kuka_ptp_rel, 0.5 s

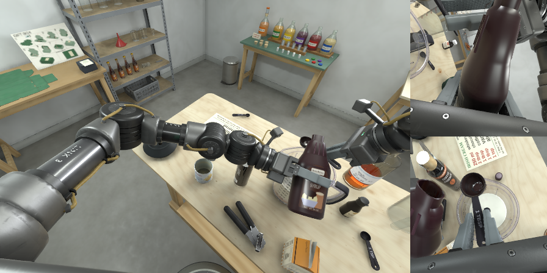R joints 116 68 -111 133 -59 1 -69, 450 -309 286, 32 35 -88, 72 -70 -2, 17. L joints 73 2 -101 94 -1 16 -52, 360 -255 289, -36 -93 -9, -52 12 84, 52. Torso joints 920. Base. Head 5 49. Camera 129 6 693, 66 6 -75, 9 -100 0

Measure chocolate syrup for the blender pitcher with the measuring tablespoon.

R: GRIP(13.2)
L: PTP_REL {A1 -3.11, A2 -0.34, A3 3.53, A4 -3.78, A5 -2.78, A6 4.76, A7 12.64}
L: GRIP(47.6)
